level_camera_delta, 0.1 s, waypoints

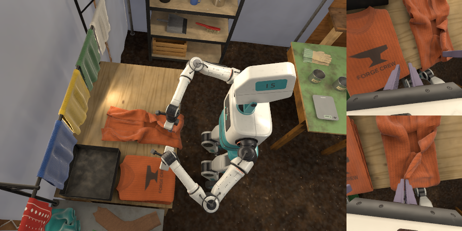R 59 1392 605, 1 100 -1, 36 1 93, 4. L 25 1378 407, -6 96 28, 25 -25 93, 30. Base. Camera 2304, 5 89 45, 100 -6 0

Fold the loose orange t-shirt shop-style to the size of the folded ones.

R501508496497499501496 L500500501499500500500 B500500500
